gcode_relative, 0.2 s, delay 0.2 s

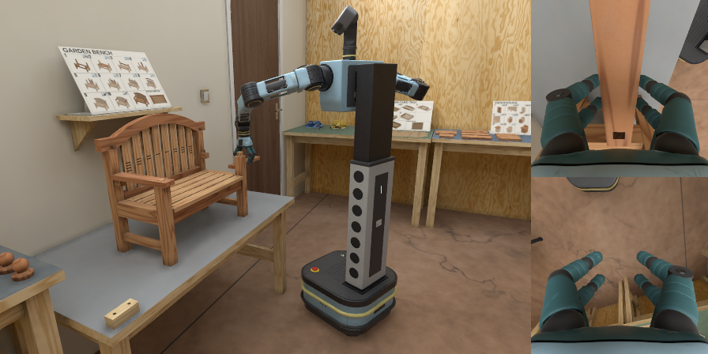R 215 -470 495, 0 0 -100, 100 -1 0, 44, tips 19 -30 131, 19 30 131, -19 30 131, -19 -30 131. L 471 335 237, -2 2 -100, -91 -42 1, 43, tips 18 29 130, 19 -30 131, -19 -30 131, -19 29 131. Base. Camera -1005 1375 648, 75 -60 -27, -63 -78 -3

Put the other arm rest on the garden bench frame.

T1 G91 G1 X0.0 Y0.0 Z0.0 A0.0 B0.0 C0.0 S44.1
T2 G91 G1 X4.0 Y18.7 Z29.6 A0.1 B0.0 C12.0 S28.4
